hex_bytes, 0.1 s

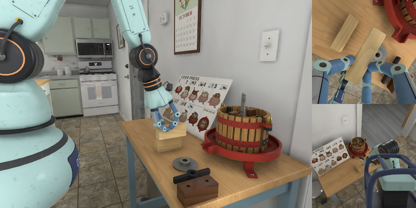R 35 224 611, 29 95 11, 42 -2 -91, 22, tips 0 -28 146, 8 12 141, -8 12 141. Base. Camera 351, 0 22 97, 100 2 0

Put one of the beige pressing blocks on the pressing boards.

8C687E74E7E17FB810F2E800800800800800800800800800800800800
